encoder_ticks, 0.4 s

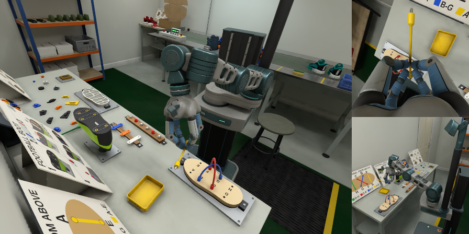R joints -94 105 67 9 69 112 38, 557 94 211, 15 33 -93, -41 -84 -36, 16, tips 0 -16 155, 15 0 155, 0 19 157, -18 0 156. Torso joints 583. Base. Camera 952 287 609, -71 -43 -57, -56 83 7
973,3243,2805,2155,2836,3322,2486,16,0,-16,155,15,0,155,0,19,157,-18,0,156,583,0,0,2048

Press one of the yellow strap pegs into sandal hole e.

974,3243,2806,2154,2836,3322,2486,1,0,-13,154,9,0,152,0,8,152,-9,0,152,583,-16,0,2047
